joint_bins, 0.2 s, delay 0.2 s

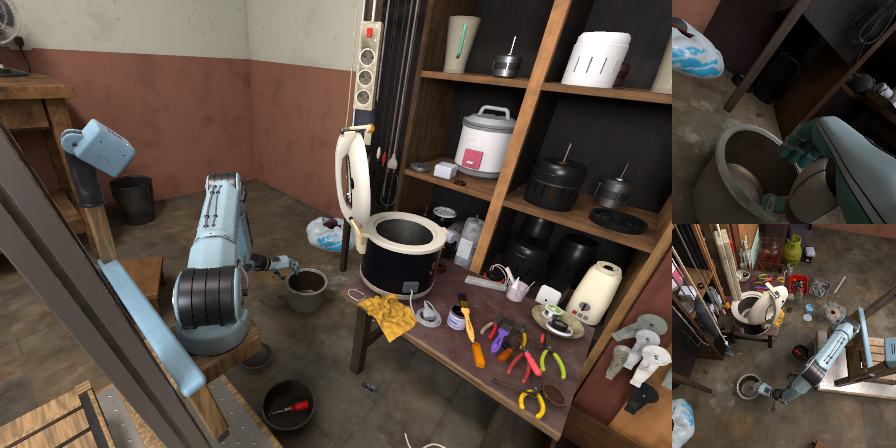R joints -56 75 -6 92 78 -54 -13, 837 335 192, 42 -12 -90, 86 -25 44, 46, tips 15 16 124, 21 77 125, 4 77 125, -12 78 122, -27 80 109. Torso joints 150. Camera 84 -601 1078, 66 59 -46, 69 -72 7

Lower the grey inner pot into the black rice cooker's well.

129 139 129 117 129 127 126 122 128 128 128 128 128 128 128 128 128 128 128 128 128 128 128 128
